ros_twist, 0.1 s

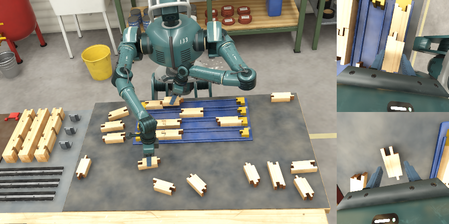R 624 -101 49, 3 -13 -99, -99 -17 0, 59. L 239 -20 61, 1 -41 -91, -100 -2 0, 43. Base. Camera 1688 226 1332, -72 -14 -68, -8 99 -12

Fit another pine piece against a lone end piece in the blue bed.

right_twist: {linear: {x: 0.004, y: 0.002, z: -0.084}, angular: {x: 0.00, y: 0.00, z: 0.00}}
right_gripper: {position: 0.059}
left_twist: {linear: {x: 0.001, y: -0.008, z: -0.064}, angular: {x: 0.00, y: 0.00, z: 0.00}}
left_gripper: {position: 0.034}
cmd_vel: {linear: {x: 0.000, y: 0.000}, angular: {z: 0.00}}
